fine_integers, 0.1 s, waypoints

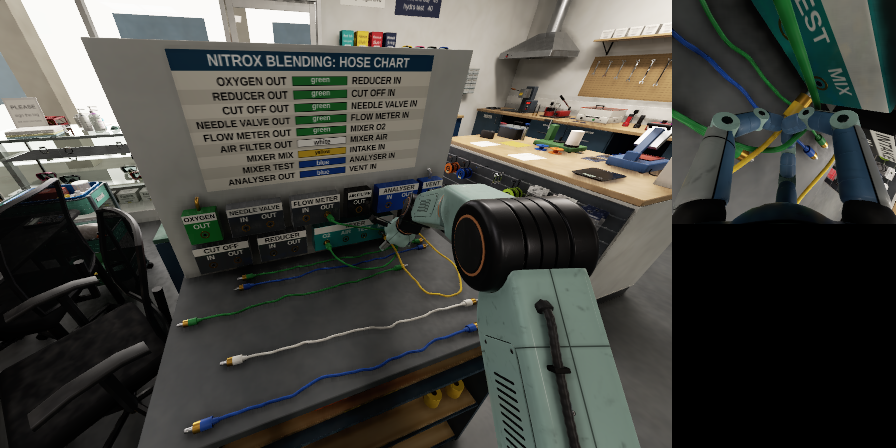R 666 -197 64, 58 -8 -81, 30 -91 30, 1, tips 0 -8 134, 7 2 128, -4 9 134. Base. Head -17 32. Camera 68 184 562, 81 -25 -52, -30 -95 0
66573,-19683,6435,27548,5677,8550,65,0,-772,13373,717,184,12769,-400,901,13441,0,0,0,-3027,5529

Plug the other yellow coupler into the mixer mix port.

66291,-19707,6225,27627,5750,8524,1330,0,1325,11594,-998,-608,11389,1600,-908,10879,-13,3,-1,-2898,5575
